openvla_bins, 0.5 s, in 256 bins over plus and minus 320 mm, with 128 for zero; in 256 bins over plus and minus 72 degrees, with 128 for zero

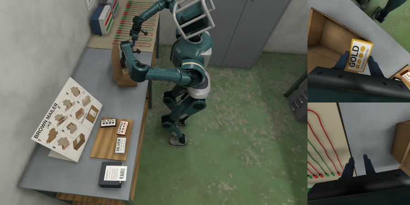R -172 -499 1576, -24 56 79, 0 82 -58, 28. L -176 -236 1347, 0 58 81, 28 78 -56, 55. Base. Camera 1965, 0 -58 -81

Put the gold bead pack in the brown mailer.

128 128 128 128 128 128 65 120 111 149 128 143 149 115 128 128 128
